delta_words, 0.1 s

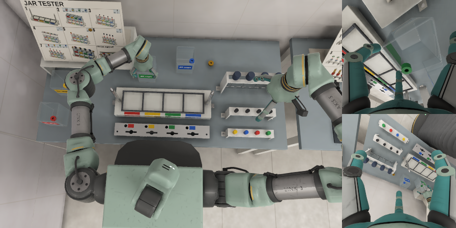R 341 811 255, 0 100 0, -100 0 3, 142, tips 0 -82 147, 71 41 147, -71 41 147. L -122 1152 506, 0 100 0, 5 0 100, 125, tips 0 106 132, 45 -26 147, -45 -26 147. Base. Camera 1283, 0 97 24, 100 0 0

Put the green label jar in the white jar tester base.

R right 0 L down 2 tipaway 0 open 1t500500500i501499500m499500500 B500500500
